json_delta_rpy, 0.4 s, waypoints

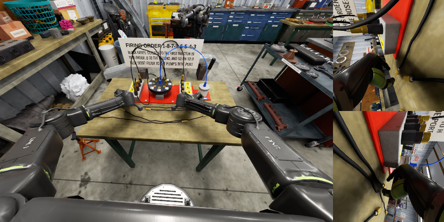R 636 -202 20, -4 -76 -64, 100 -8 3, 14, tips 15 26 124, 15 67 125, 6 44 74, -10 40 66, -22 39 60. L 620 368 39, 2 77 -64, -100 1 -3, 15, tips 15 -26 124, 15 -68 125, 6 -44 74, -10 -41 66, -21 -39 59. Base. Head 3 49. Camera 102 5 571, 65 4 -76, 6 -100 0

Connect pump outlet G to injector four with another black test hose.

{"right": {"position": {"x": -2.8, "y": -10.0, "z": 1.6}, "rotation": {"roll": 0.0, "pitch": 0.1, "yaw": 3.7}, "grip": 0.14, "thumb": {"thumb_x": 0.1, "thumb_y": -0.4, "thumb_z": 0.0}, "index": {"index_x": -0.9, "index_y": -0.6, "index_z": 0.0}, "middle": {"middle_x": -0.1, "middle_y": 0.0, "middle_z": 0.1}, "ring": {"ring_x": 0.0, "ring_y": 0.8, "ring_z": -0.1}, "little": {"little_x": 0.5, "little_y": 0.4, "little_z": -0.3}}, "left": {"position": {"x": 0.6, "y": 0.1, "z": -4.6}, "thumb": {"thumb_x": 0.1, "thumb_y": -0.2, "thumb_z": -0.8}, "index": {"index_x": 0.1, "index_y": 0.1, "index_z": -0.3}, "middle": {"middle_x": -0.1, "middle_y": -0.2, "middle_z": 0.2}, "ring": {"ring_x": -0.1, "ring_y": -0.1, "ring_z": -0.6}, "little": {"little_x": 0.6, "little_y": 0.1, "little_z": -0.2}}, "base": {"forward": 0.0, "left": 0.1, "turn_left": 0.0}, "head": {"pan": -0.2, "tilt": 0.0}}
